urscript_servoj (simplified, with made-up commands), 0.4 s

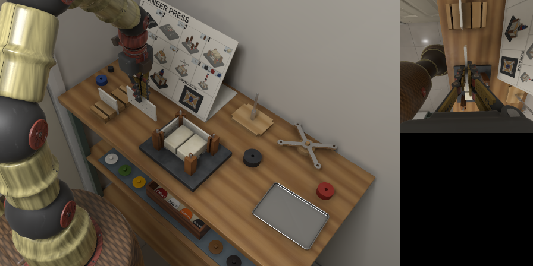R joints -27 5 33 99 1 42 115, 481 232 175, 0 1 -100, 100 3 0, 5. Torso joints 289. Base. Camera -51 -472 1081, 47 41 -78, 68 -73 3
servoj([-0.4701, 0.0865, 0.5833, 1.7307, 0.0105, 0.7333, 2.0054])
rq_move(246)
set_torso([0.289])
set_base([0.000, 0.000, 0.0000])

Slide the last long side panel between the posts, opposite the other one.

servoj([-0.2915, -0.0400, 0.5828, 1.8471, -0.0031, 0.7521, 1.8364])
rq_move(255)
